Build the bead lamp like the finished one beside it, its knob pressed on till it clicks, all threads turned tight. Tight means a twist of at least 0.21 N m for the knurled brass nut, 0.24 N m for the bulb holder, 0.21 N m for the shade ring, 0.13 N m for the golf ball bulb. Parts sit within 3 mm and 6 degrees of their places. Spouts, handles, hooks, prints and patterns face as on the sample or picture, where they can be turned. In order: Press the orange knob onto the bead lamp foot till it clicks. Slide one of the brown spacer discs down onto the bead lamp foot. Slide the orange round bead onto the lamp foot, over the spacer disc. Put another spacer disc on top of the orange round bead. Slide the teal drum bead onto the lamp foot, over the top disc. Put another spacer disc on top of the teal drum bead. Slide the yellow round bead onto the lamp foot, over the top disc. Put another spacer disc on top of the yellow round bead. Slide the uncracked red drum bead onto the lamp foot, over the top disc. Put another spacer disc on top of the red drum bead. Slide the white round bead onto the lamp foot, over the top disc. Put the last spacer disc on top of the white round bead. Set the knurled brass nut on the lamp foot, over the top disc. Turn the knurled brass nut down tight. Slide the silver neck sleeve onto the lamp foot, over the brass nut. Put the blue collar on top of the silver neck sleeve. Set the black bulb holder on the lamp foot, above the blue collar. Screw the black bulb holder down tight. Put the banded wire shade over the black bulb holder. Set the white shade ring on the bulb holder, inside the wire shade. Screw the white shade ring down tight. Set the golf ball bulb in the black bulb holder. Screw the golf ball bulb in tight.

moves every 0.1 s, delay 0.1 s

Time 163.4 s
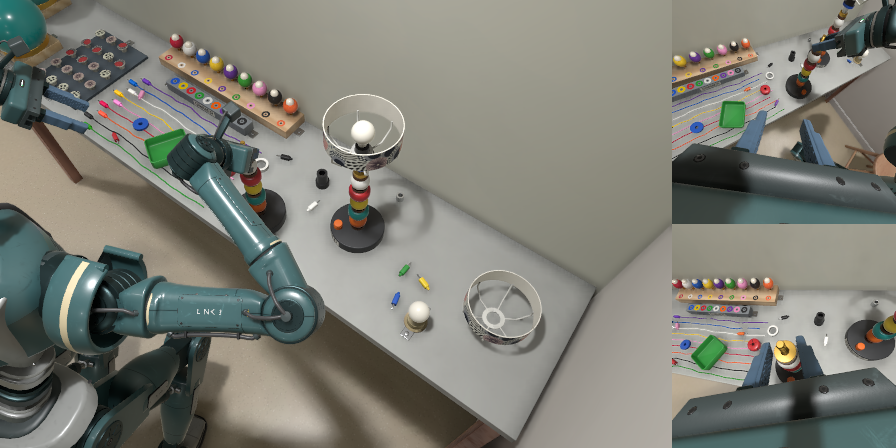C558 R449697419523570568595500468038e480682324 L378676420569571515521500402047e269657429

hold
hold
R501500500497500501497
R501501500490500503500
R500502499485500505500e499483515
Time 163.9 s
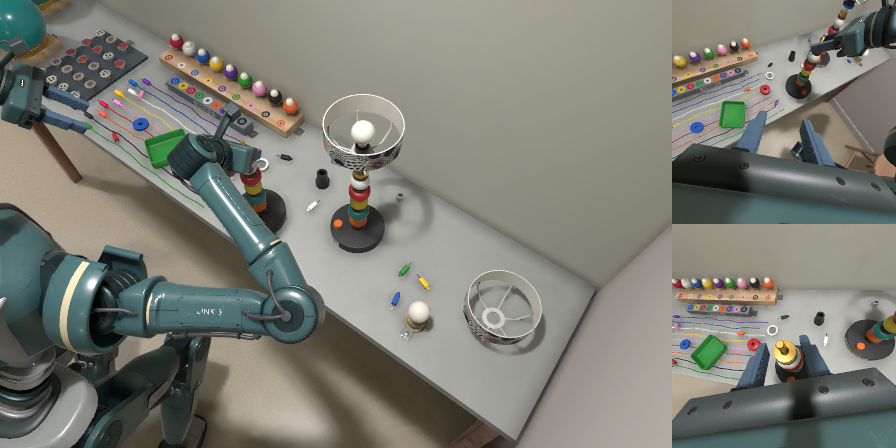C558 R449698419523571567595500468041e480682324 L378676420569571515521500402047e269657429

R499502499483500506500
R499501498482500506500
R499502499481500506500
R499502499482500507500
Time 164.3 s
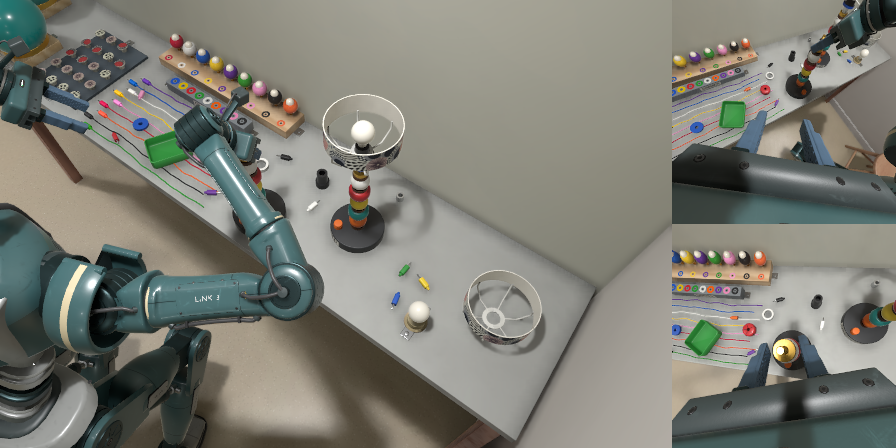C558 R449698418517586548595499468040e479675332 L378676420569571515521500402047e269657429

R499502498482500507500
R500501498482500506500
R500501498482500506500
R499500498483500506500
